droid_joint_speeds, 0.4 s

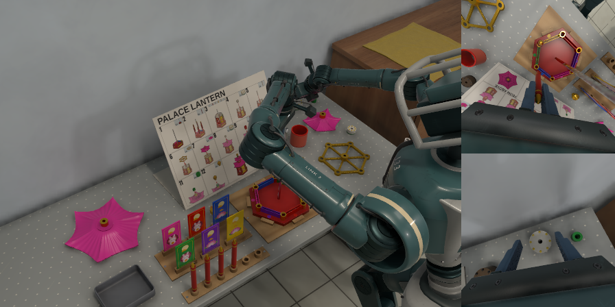R joints 81 33 -99 52 -113 47 -133, 715 -338 41, 56 -15 -81, -26 -97 -1, 66. L joints 109 13 -107 79 111 -82 78, 498 28 183, 0 0 -100, -28 96 0, 13. Torso joints 323. Base. Camera -202 918 1175, 52 -52 -68, -69 -72 2

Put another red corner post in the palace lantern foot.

[0.00, 0.00, 0.00, 0.00, 0.00, 0.00, 0.00, 0.40, -0.13, -0.05, -0.08, -0.02, -0.07, 0.14, -0.02, 1.00, 0.002, 0.000, 0.000, 0.000]
